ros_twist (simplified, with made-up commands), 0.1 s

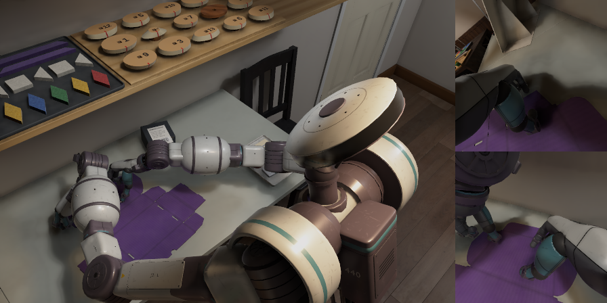R 813 105 822, -3 45 -89, 100 7 0, 37, tips 25 15 154, 23 92 155, 8 54 89. L 816 279 804, 2 -8 -100, 6 -99 8, 30, tips 24 -24 134, 24 -93 136, 8 -54 93. Base. Camera -151 662 2087, 45 -56 -69, -73 -67 7

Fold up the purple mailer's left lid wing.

right_twist: {linear: {x: 0.000, y: 0.000, z: 0.000}, angular: {x: 0.00, y: 0.00, z: 0.00}}
right_gripper: {position: 0.032}
right_thumb: {thumb_x: -0.008, thumb_y: -0.037, thumb_z: 0.000}
right_index: {index_x: -0.006, index_y: 0.035, index_z: 0.005}
right_middle: {middle_x: 0.000, middle_y: 0.000, middle_z: -0.009}
left_twist: {linear: {x: 0.003, y: -0.037, z: -0.007}, angular: {x: 0.00, y: 0.00, z: 0.00}}
left_gripper: {position: 0.030}
left_thumb: {thumb_x: 0.000, thumb_y: 0.000, thumb_z: 0.000}
left_index: {index_x: 0.000, index_y: 0.000, index_z: 0.000}
left_middle: {middle_x: 0.000, middle_y: 0.000, middle_z: 0.000}
cmd_vel: {linear: {x: 0.000, y: 0.000}, angular: {z: 0.00}}
